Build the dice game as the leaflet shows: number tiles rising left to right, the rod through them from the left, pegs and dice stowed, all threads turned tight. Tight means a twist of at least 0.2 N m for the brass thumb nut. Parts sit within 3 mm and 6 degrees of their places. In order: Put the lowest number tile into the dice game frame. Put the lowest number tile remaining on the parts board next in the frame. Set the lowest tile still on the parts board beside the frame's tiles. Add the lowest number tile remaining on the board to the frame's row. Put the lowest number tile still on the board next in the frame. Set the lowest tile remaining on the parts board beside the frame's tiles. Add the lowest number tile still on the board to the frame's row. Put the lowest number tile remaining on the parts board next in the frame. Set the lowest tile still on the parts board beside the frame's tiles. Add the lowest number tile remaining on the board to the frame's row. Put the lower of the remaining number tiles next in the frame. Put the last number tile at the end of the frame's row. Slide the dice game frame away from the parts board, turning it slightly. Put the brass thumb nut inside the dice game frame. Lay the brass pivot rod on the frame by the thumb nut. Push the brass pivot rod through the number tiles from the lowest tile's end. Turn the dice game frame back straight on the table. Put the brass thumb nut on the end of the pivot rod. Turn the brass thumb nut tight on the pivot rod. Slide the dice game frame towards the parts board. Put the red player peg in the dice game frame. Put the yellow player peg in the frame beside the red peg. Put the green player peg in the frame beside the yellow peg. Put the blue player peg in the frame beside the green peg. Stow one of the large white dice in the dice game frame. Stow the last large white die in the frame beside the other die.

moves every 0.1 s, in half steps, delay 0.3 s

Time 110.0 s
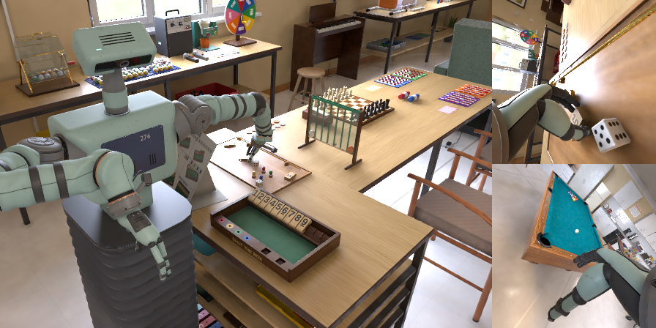C530 R455646408500600500569500427081t513490603i520589604m505590605e369602396 L507736680459591499502500400037t513486605i520436606m505436606e509641609

Lt500494500i500506500m500506500
Lm500502499
Lt500495499i500504499m500503499
Lt501490497i499506498m500505498
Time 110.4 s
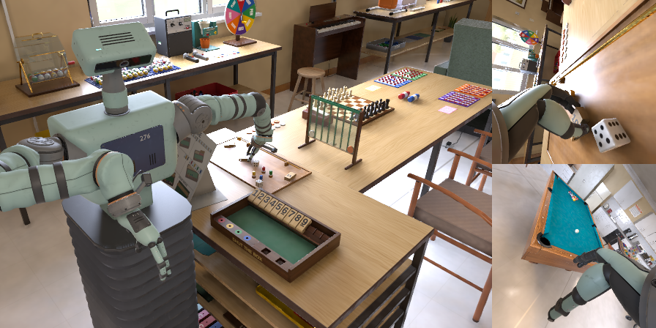C530 R455646408500600500569500427081t513490603i520589604m505590605e370602396 L507736680459591499502500400028t513481605i520440606m505441606e509641609

Lt501486496i499508498m500508498
L498498500t500491498i499505499m500505499
L498486500
L498464498t500491498m500505498
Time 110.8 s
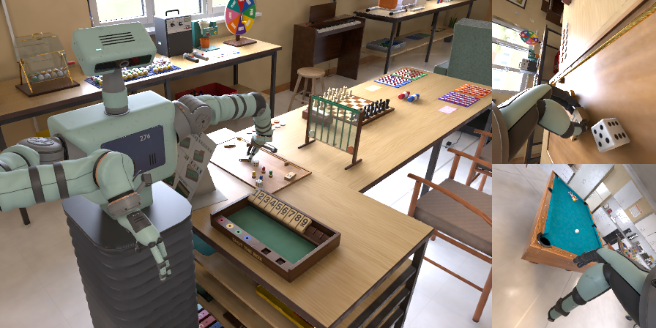C530 R455646408500600500569500427081t513490603i520589604m505590605e370602396 L507736680459591499502500400023t513478604i520443605m505443605e509641609

L505442485502500498500i500504499
L513426460505496495500
L519430430508490490500t501489497i500505499
L527452402509488488500t501488497i499506499m499506498
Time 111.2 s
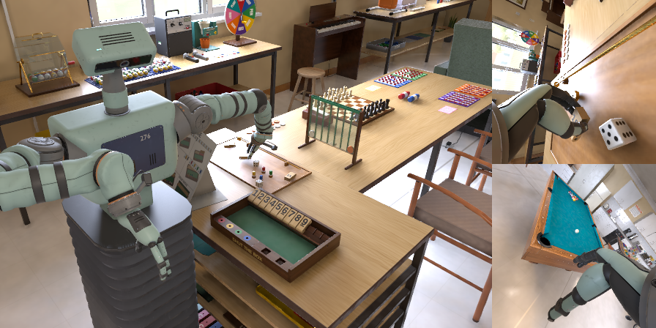C530 R455646408500600500569500427081t513490603i520589604m505590605e369602396 L507731680460592499502500400023t513478604i520443605m506443605e510638609

L534470388511486485500t501487497
L537478383513486485500
L537482383512486483500m500507498
L537482385512484481500
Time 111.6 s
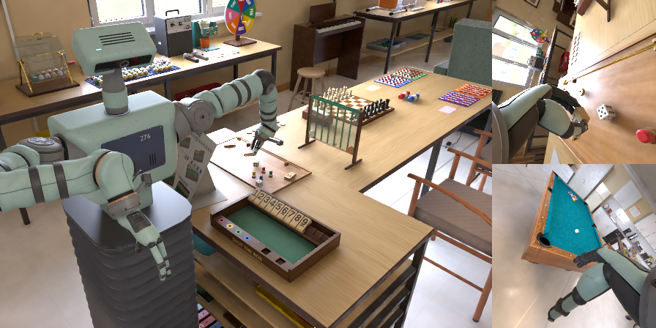C530 R455646408500600500569500427081t513490603i520589604m505590605e369602396 L513719663468595503509507401022t513478604i520443605m505443605e516618603

L537482385510482481500
L539482382510482479500
L539482382511482477500t501489497m500506498
L537480383511482477500i500505499
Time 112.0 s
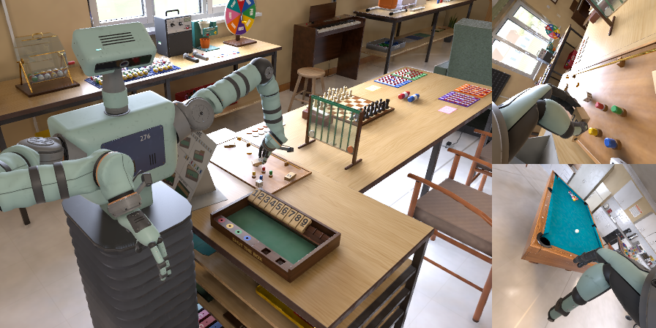C530 R455646408500600500569500427081t513490603i520589604m505590605e370602396 L522716637480598510521514403022t513478604i520443605m505443605e514607602

L537482383509482477500t501490497
L537484383509482477500
L537484383507482478500
L537482383507482476500t501488497
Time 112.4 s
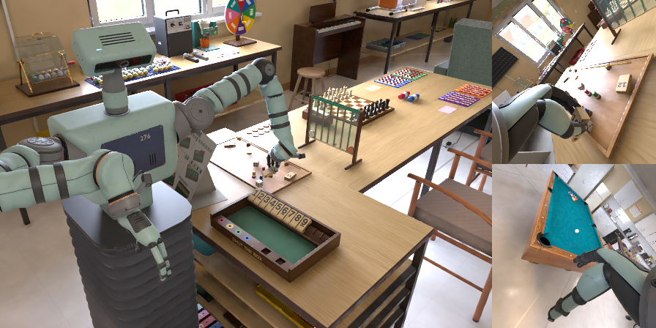C530 R455646408500600500569500427081t513490603i520589604m505590605e370602396 L532712612496599516536517408022t513478604i520443605m506443605e516607600

L537484383507482476500t501487497
L539488382505484476500i499506498
L539492382505484476500e544538430
L536494381503486479500e544534422
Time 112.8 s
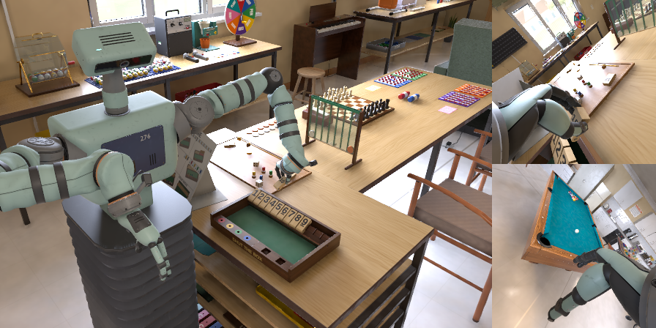C530 R455646408500600500569500427081t513490603i520589604m505590605e369602396 L541709586511597523551514415022t513478604i520443605m506443605e522613595

L537496383501488479500t501490498i499505499e537536420
L536500387502488481500t501491498i499504499m499505498e532536415
L532504398502490483500
L526514416501494485500t501489497
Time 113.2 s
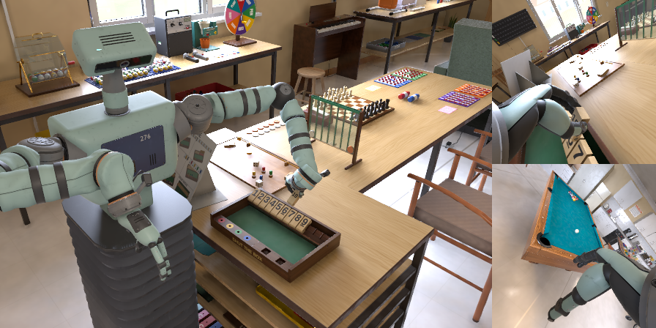C530 R455646408500600500569500427081t513490603i520589604m505590605e369602396 L550708560524593528562508422022t513478604i520443605m506443605e532622581

L518522443500496490500t501488497i500506499m500506498
L509528469499498494500t501487497
L502524489
L498510498
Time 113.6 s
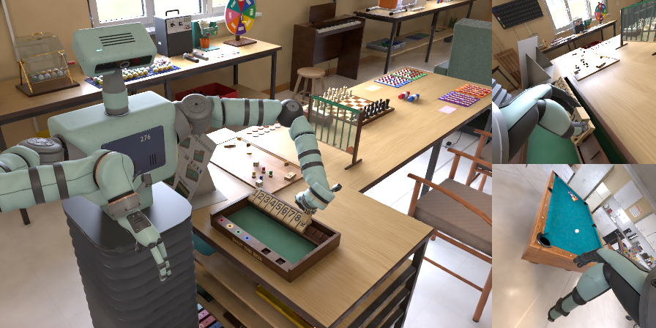C530 R455646408500600500569500427081t513490603i520589604m505590605e369602396 L558710540532589531568502427022t513478604i520443605m505444605e537629563

Lt500492498i499504499m500504498
hold
hold
hold
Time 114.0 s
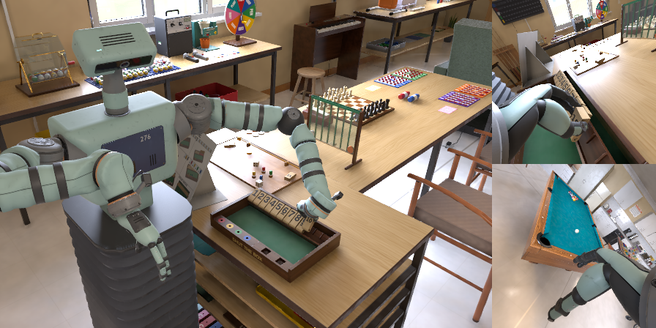C530 R455646408500600500569500427081t513490603i520589604m505590605e369602396 L559715537533589531568500427022t513478604i520443605m505443605e537634558

hold
L498496502
hold
L498496502
hold
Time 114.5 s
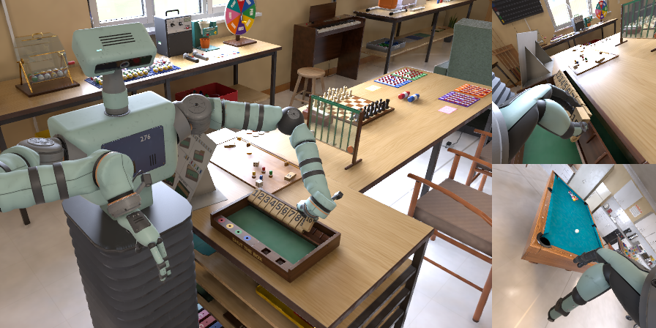C530 R455646408500600500569500427081t513490603i520589604m505590605e369602396 L559715537533589531568500427023t513479604i520443605m505443605e537634558

hold
L508510498514492509500
L515520494524484517500
L511516493517488511500
L503510497t501489498i500505499m500505499
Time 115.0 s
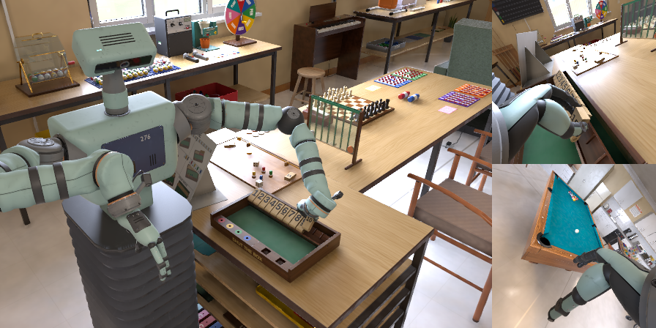C530 R455646408500600500569500427081t513490603i520589604m505590605e369602396 L559715537532589533569502428023t513479604i520443605m505443605e537634558

L500504500t500490498i500504499
L500498502498502498500t500491498m500504499
L495498505492508492500
L491502506484514485500
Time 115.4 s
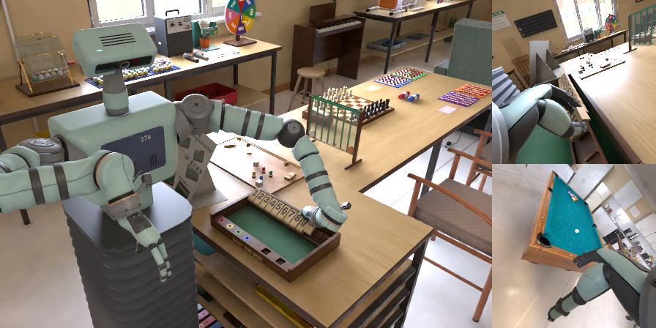C530 R456646407500600500569500427081t513490603i520589604m505590605e369602396 L561719536523587544573514433023t513479604i520443605m506443605e537640547

L491504504487510487500
L492504502492506492500
L494500499
L496498501498500500500
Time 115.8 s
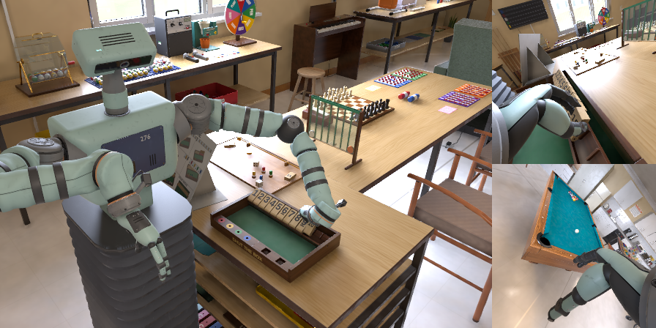C530 R455646408500600500569500427081t513490603i520589604m505590605e369602396 L561720537532588536569504428023t512478604i520443605m506443605e537638552

hold
L498496500
Lt501493499i499503499m499504499
Lt500498500i500501500m500501500
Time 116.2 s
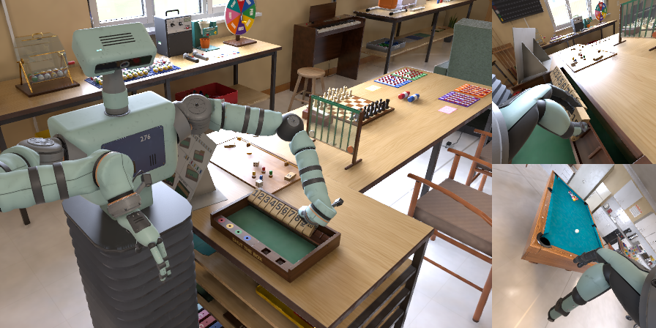C530 R455646408500600500569500427081t513490603i520589604m505590605e369602396 L560721537534588533568501427023t512478604i520443605m506443605e537638555

Lt500501500i500499500m500499500
L496494501t500501500i500499500m500499500
Lt500502500i500498500m500498500
L498494500t500502500i500497500m500497500
L498492500t500505500i500494500m500494500
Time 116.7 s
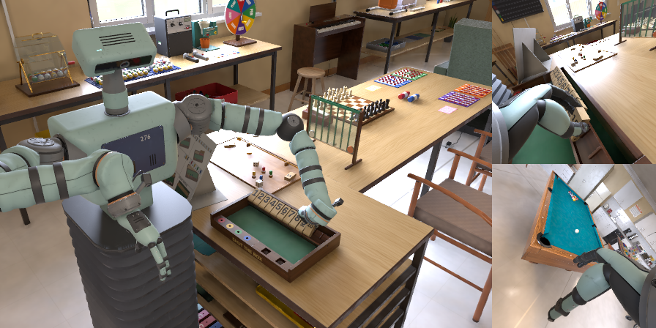C530 R455646408500600500569500427081t513490603i520589604m505590605e369602396 L560720537534588533568501427025t512480605i520443605m506442606e537638555

L495480503500498498500
L493466514497492497500m500497500
L496466554486474491500
L501476594476454483500
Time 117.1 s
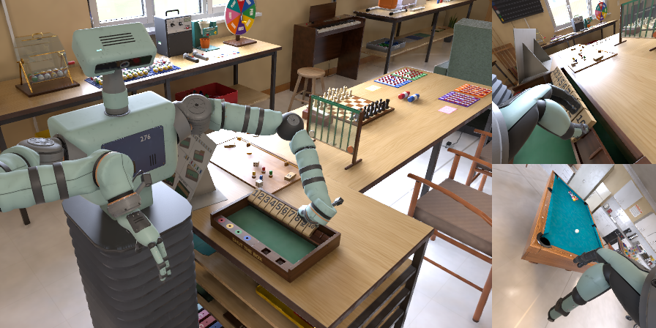C530 R455646408500600500569500427081t513490603i520589604m505590605e369602396 L560720537534588533568501427031t512482605i520439605m505439606e537637555

L505486618468436477500
L508492625462426476500
L507494621458424477500
L506494614457422475500
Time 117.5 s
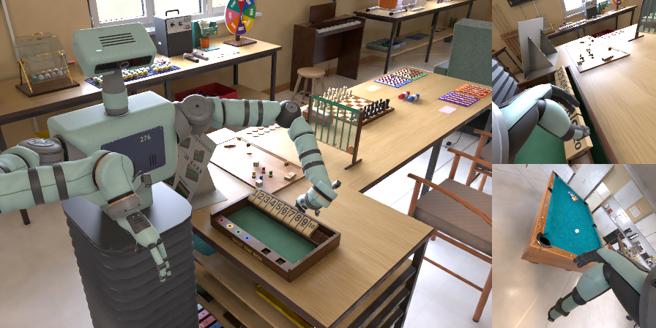C530 R455646407500600500569500427081t513490603i520589604m505590605e369602396 L560714547535589531581488442037t512485605i520436605m505436606e535631570

L500494607458422477500
L495494604456422479500
L488496601457422481500
L484498600459426483500
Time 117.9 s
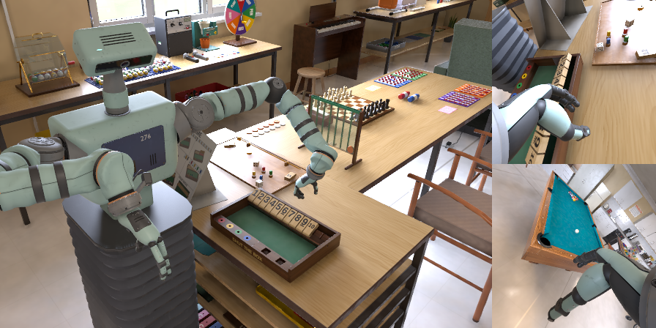C530 R455646408500600500569500427081t513490603i520589604m505590605e369602396 L561713574536590524593462502037t512485605i520436605m505436606e524619594

L479500603459426483500
L473502607460424485500
L472502611460424487500
L470502618458424485500
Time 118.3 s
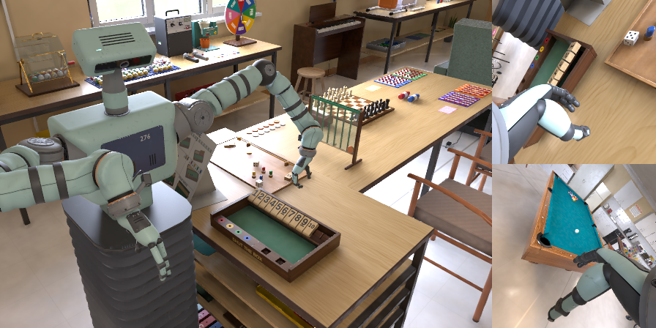C530 R455646408500600500569500427081t513490603i520589604m505590605e369602396 L559713595537591517567461564037t512485605i520436605m505436606e516607600

L472502609464436486500
L474502594473450490500
L477500571480464492500
L483500549488476494500
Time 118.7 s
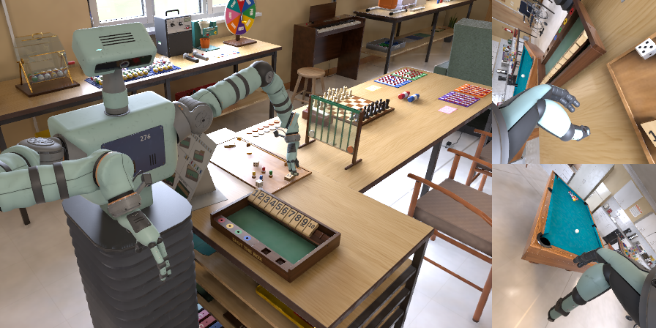C530 R455646408500600500569500427081t513490603i520589604m505590605e369602396 L554714619537592510515483597037t512485605i520436605m505436606e514612604

L488500527493488497500
hold
L498498500
hold
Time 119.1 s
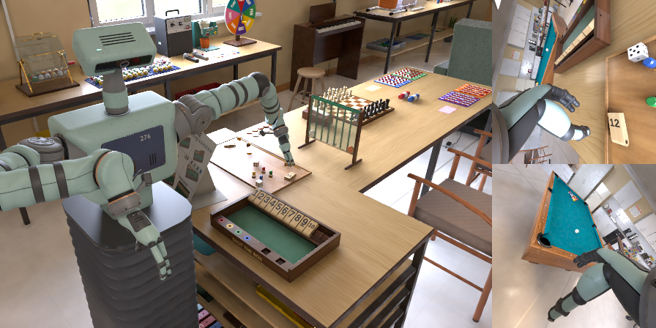C530 R455646408500600500569500427081t513490603i520589604m505590605e369602396 L550714635540592507485499599037t512485605i520436605m505436606e512622608

hold
hold
hold
hold
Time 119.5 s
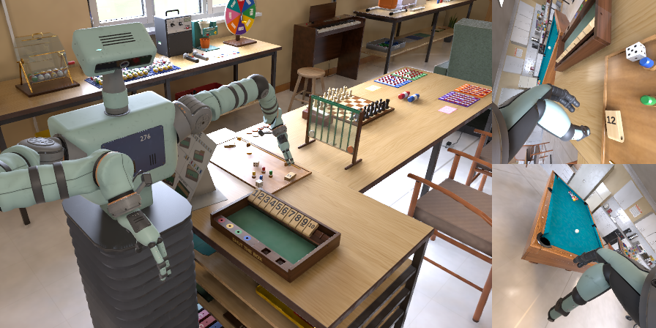C530 R455646408500600500569500427081t513490603i520589604m505590605e369602396 L549715637540591506484500599037t512485605i520436605m505436606e511624609

L498498498
hold
L498496498
hold
B499500500
B494500500
B485500500
B476500500
B467500499
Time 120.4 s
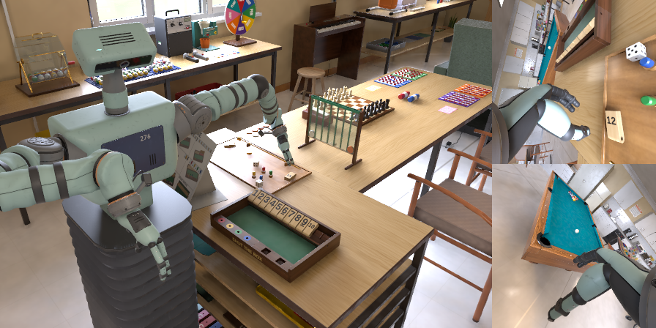C530 R455646408500600500569500427081t513490603i520589604m505590605e369602396 L549715637540591506484500599037t512485605i520436605m505436606e511624609

B458500499
B450500500
B445500500
B440500499
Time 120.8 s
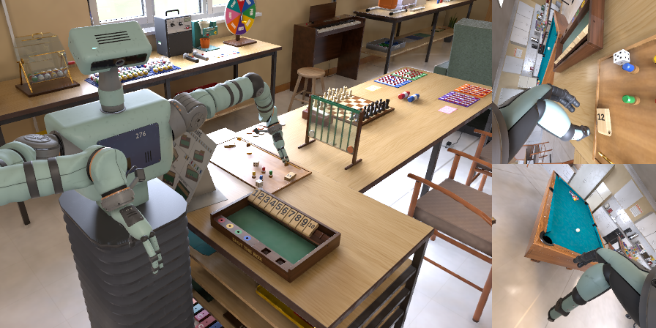C530 R449646415500600500569500427081t513490603i520589604m505590605e362602403 L543715643540592507484500599037t512485605i520436605m505436606e504624616

B436500499
B433499499
B432499499
B433500500
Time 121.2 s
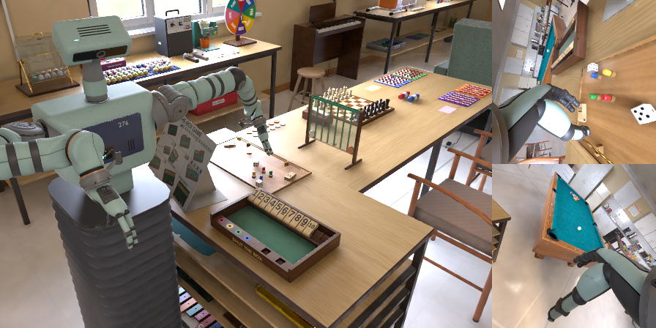C530 R432646433500600500569500427081t513490603i520589604m505590605e345602421 L526715661540591506484500599037t512485605i520436605m505436606e488624634

B435500500
B437500499
B441500499
B447500500
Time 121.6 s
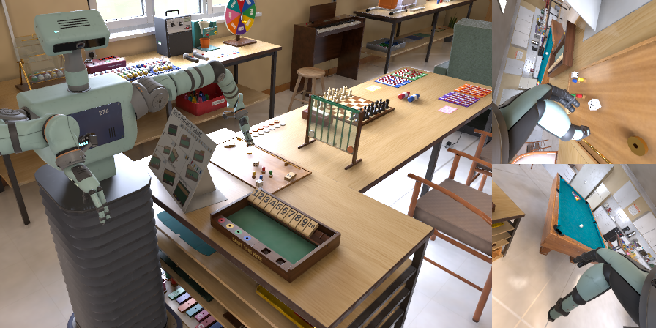C530 R410646454500600500568500427081t513490603i520589604m505590605e325602443 L506715683540591506484500599037t512485605i520436605m505436606e468624655

B454500500
B462500499
B470500499
B479500500
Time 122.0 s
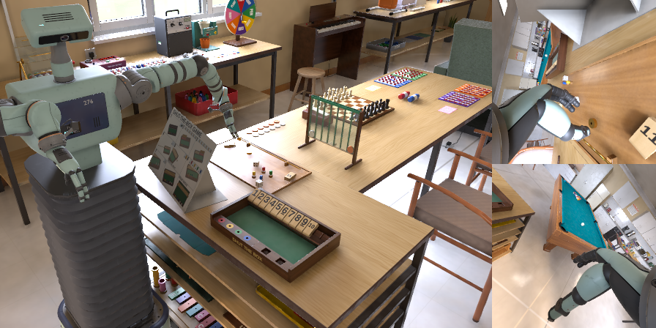C530 R392645474500600500568500427081t513490603i520589604m505590605e307602462 L488715702540591506484500599037t512485605i520436605m505436606e450624674

B489500500
hold
hold
hold
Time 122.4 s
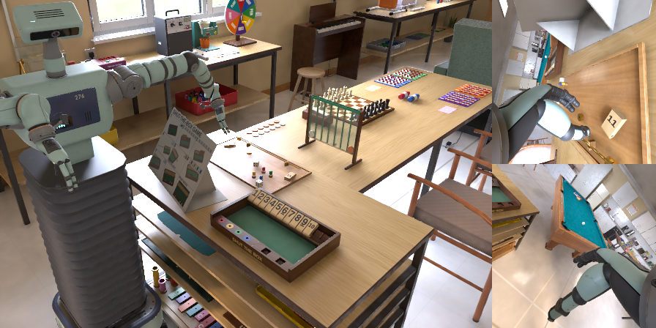C530 R382645484500600500568500427081t513490603i520589604m505590605e297602472 L479715712540591506485501599037t512485605i520436605m505436606e441624684

hold
hold
hold
hold
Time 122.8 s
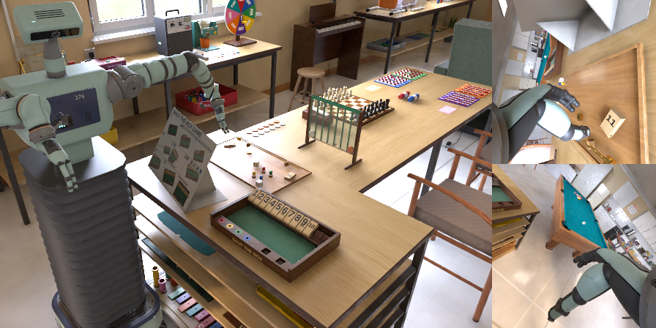C530 R383646483500600500568500427081t513490603i520589604m505590605e297602473 L479715711540591506485500599037t512485605i520436605m505436606e440624684

hold
hold
L498514500
L495536505
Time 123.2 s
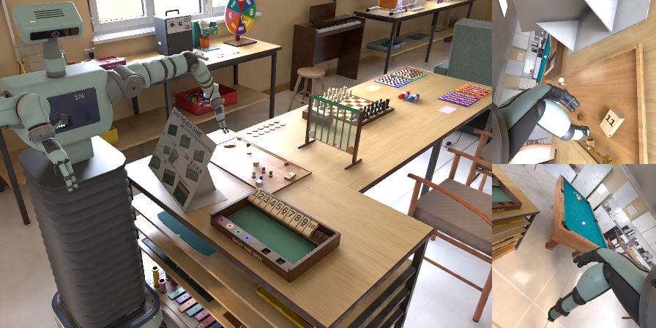C530 R382646484500600500568500427081t513490603i520589604m505590605e297602473 L479715712540591506485500599037t512485605i520436605m505436606e440624684

L494554508
L495560507
L497550505502498498500
L498532500
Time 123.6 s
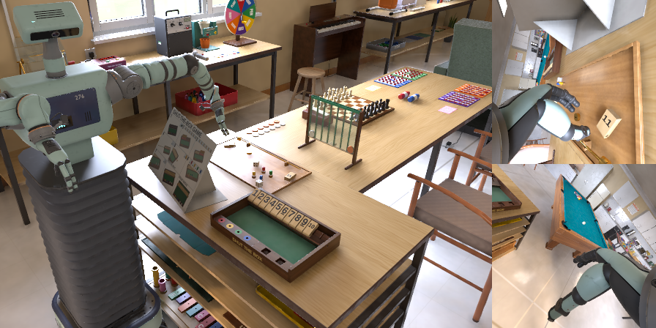C530 R383646484500600500568500427081t513490603i520589604m505590605e297602473 L479719712540592506485500599037t512485605i520436605m505436606e440628685

L498514498
hold
hold
hold
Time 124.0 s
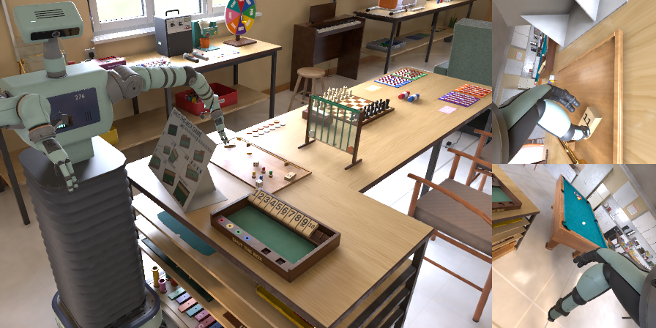C530 R383646484500600500568500427081t513490603i520589604m505590605e297602473 L478730713540591506484500599037t512485605i520436605m505436606e437640686

L496508501
L495518503
L495520503
L496518499500498502500
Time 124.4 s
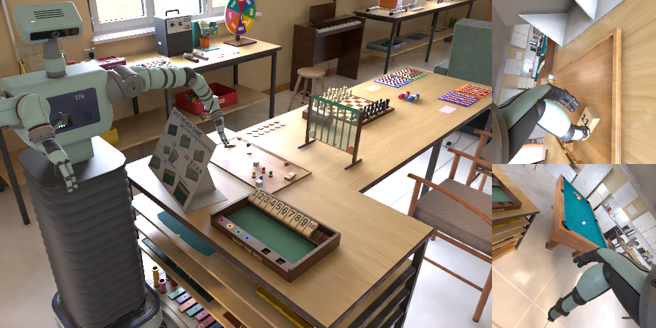C530 R383646484500600500568500427081t513490603i520589604m505590605e297602473 L478731713540591507484500599037t512485605i520436605m505436606e437641686

L498508498
hold
hold
hold
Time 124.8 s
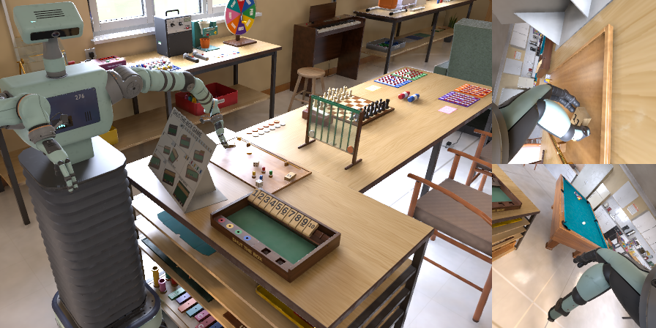C530 R383646484500600500568500427081t513490603i520589604m505590605e297602473 L478736713540592507483500599037t512485605i520436605m505436606e435646686

Lt501496500i500503500m500503500
Lt501493500i500505500m500506500
hold
Lt500495500i500505500m500506500
Lt500496500i500505500
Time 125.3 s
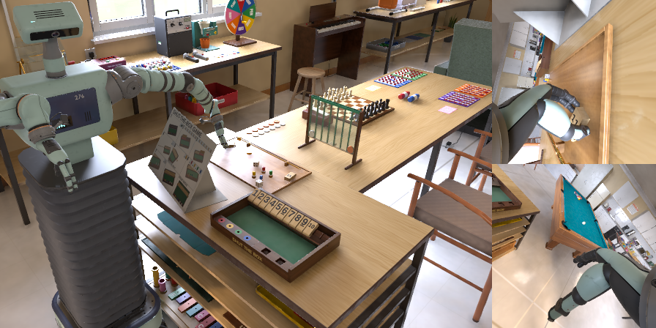C530 R383646484500600500568500427081t513490603i520589604m505590605e297602473 L478736713540592507483500599034t513484605i520436605m505437606e435647686

Lt500498499i500501499m500502499
Lt500493498i500502499m500503498
Lt501488497i499504499m500505498
L498494500t500491498i499503500
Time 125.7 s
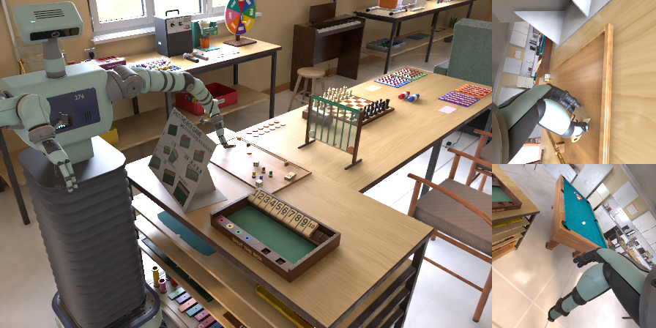C530 R383646484500600500568500427081t513490603i520589604m505590605e297602473 L478736713540592507483500599025t513479605i520441606m506442606e435647686

L498482500i499504500
L498466498
L498446498i500504499
L498430500t500491498
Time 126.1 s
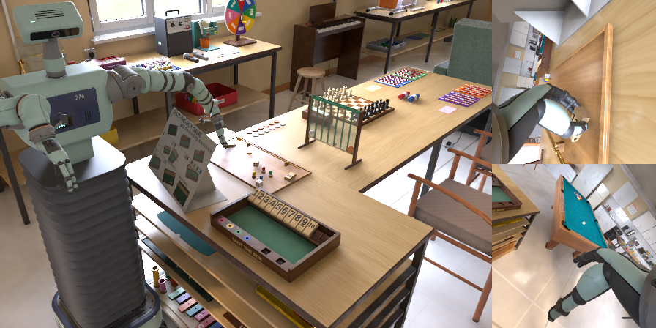C530 R383646484500600500568500427081t513490603i520589604m505590605e297602473 L478736714539592507483500599023t513477604i520441605m506442605e435646686

L498430500t501490497i500504499m499506498
L498438498t501488497i499505499m499507498
L498452498
L498468500
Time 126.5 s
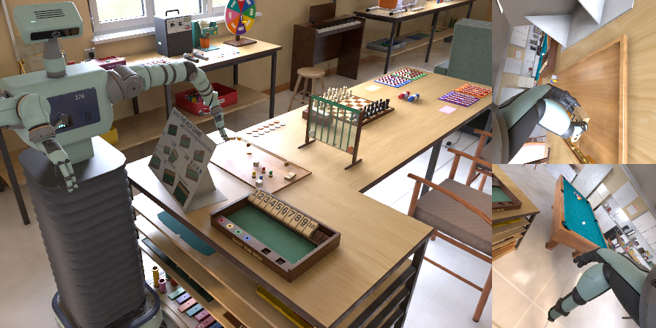C530 R383646484500600500568500427081t513490603i520589604m505590605e297602473 L478724714540591508483499599023t513477604i520442605m506442605e438634686

L498482500t500490497m500506498
Lt500492498i500503499m500505498
hold
hold
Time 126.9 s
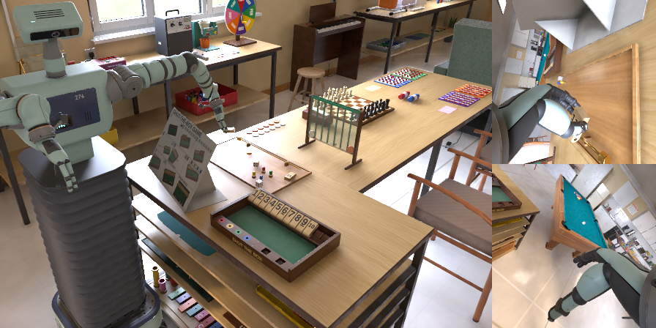C530 R383646484500600500568500427081t513490603i520589604m505590605e297602473 L478715713540592507483499599022t513477604i519442605m505443605e440625685

B502500500
B509500500
B518500500
B527500500
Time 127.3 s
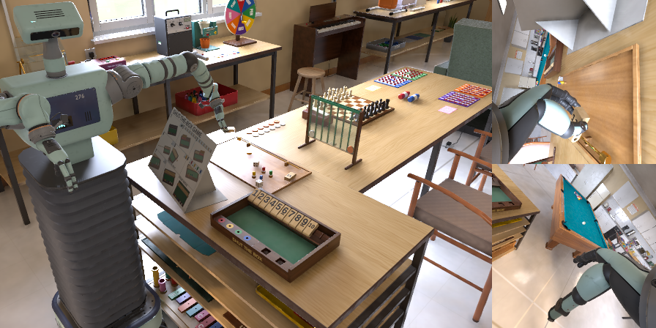C530 R383646484500600500568500427081t513490603i520589604m505590605e297602473 L478715713540592507483500599023t513478604i520442605m505443605e440624685

B536500500
B544500500
B551500499
B557501499
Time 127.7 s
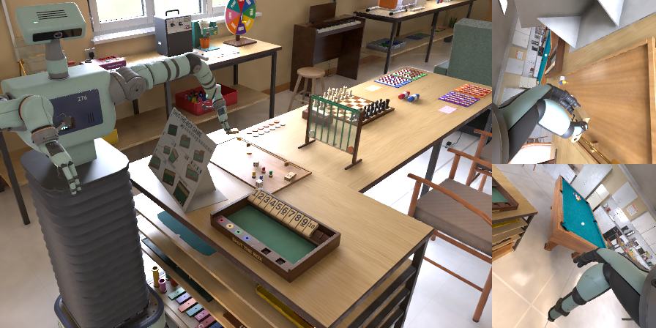C530 R388645478500600500568500427081t513490603i520589604m505590605e302602467 L483715707540591507483500599023t513478604i520442605m505443605e445624680

B561501500
B564500500
B567500500
B568501500
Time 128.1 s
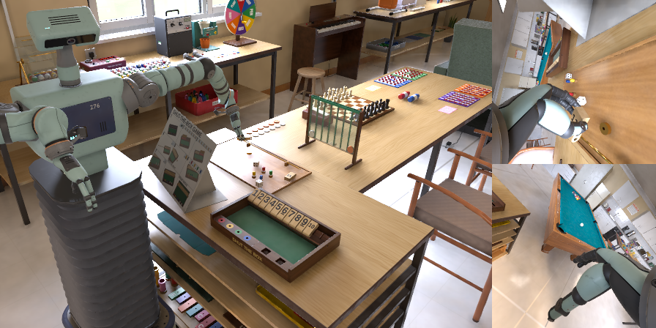C530 R405646460500600500568500427081t513490603i520589604m505590605e317602451 L500715689540592507483500599023t513478604i520442605m505443605e460624664

B567500499
B565500499
B561500500
B556500500
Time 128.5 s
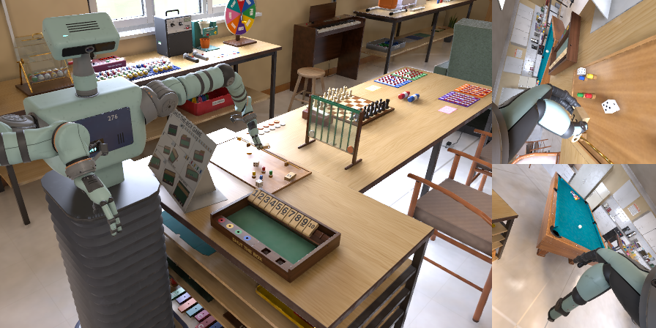C530 R425646438500600500568500427081t513490603i520589604m505590605e337602430 L521715668540592507483500599023t513478604i520442605m505443605e480624642

B551500499
B544501499
B536501500
B527500500
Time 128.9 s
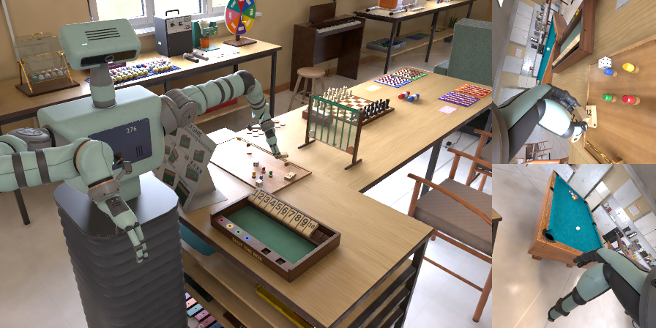C530 R443646418500600500568500427081t513490603i520589604m505590605e355602410 L539715648539592507484500599023t513478604i520442605m505443605e498624622

B518500500
B509500500
hold
L495496503
